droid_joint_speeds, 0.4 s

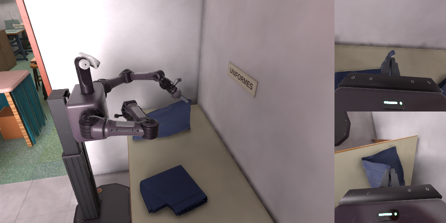R joints 85 11 -93 124 -54 -27 15, 288 172 155, 14 61 -78, 1 78 62, 4. L joints 86 51 -76 92 -52 -18 -64, 698 193 268, 73 -25 -64, -16 -97 18, 4. Torso joints 711. Base. Camera 300 -1173 1033, 15 84 -52, 98 -19 -1

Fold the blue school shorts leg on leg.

[0.00, 0.01, 0.01, 0.01, -0.01, 0.01, 0.00, 0.95, 0.02, -0.03, -0.01, -0.01, -0.03, -0.02, 0.01, 0.95, -0.001, 0.000, 0.000, 0.000]
